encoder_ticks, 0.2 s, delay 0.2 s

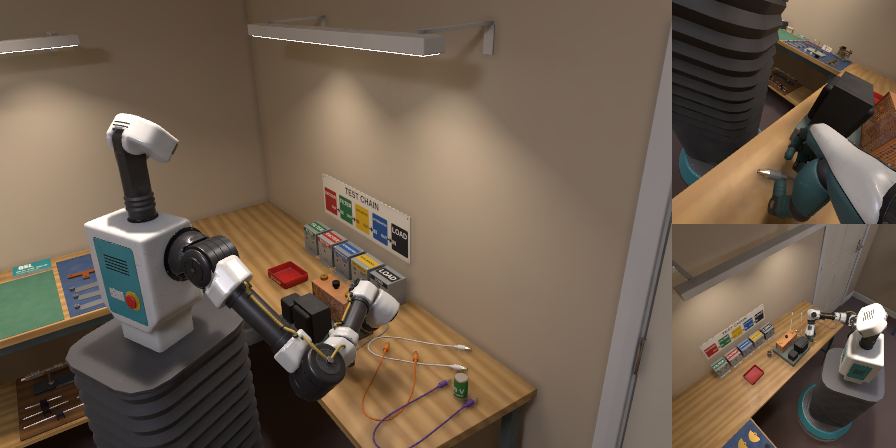R joints -4 52 109 93 -96 -58, 277 -319 39, -32 4 -95, 11 99 0, 17, tips 17 24 107, 17 68 108, 7 43 75, -10 40 66, -21 39 60. Torso joints 363. Base. Camera -686 -1004 997, 75 51 -41, 54 -84 -6
1999,2637,3291,3105,961,1391,17,17,24,107,17,68,108,7,43,75,-10,40,66,-21,39,60,363,0,0,2048

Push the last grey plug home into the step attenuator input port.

2004,2603,3301,3071,946,1397,13,17,27,106,17,67,108,7,43,74,-11,40,66,-21,39,59,363,0,0,2048
